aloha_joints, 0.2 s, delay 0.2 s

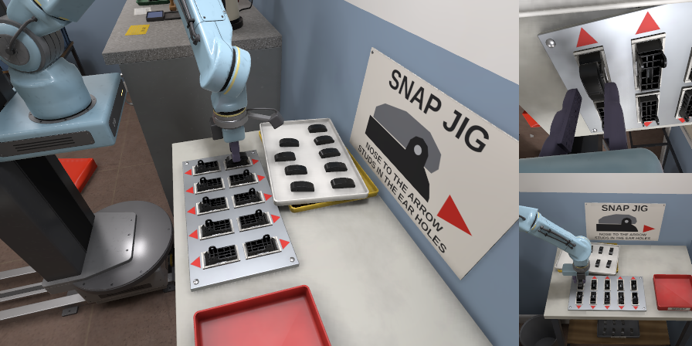R joints 13 52 -37 101 33 50 92, 485 -318 47, 3 0 -100, 1 -100 0, 27. Torso joints 518. Camera 431 -810 442, 16 72 -68, 97 -23 -2
[0.220, 0.900, -0.647, 1.760, 0.573, 0.871, 1.606, 0.37, 0.518]

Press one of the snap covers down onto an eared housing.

[0.166, 0.919, -0.667, 1.730, 0.541, 0.910, 1.666, 0.37, 0.518]
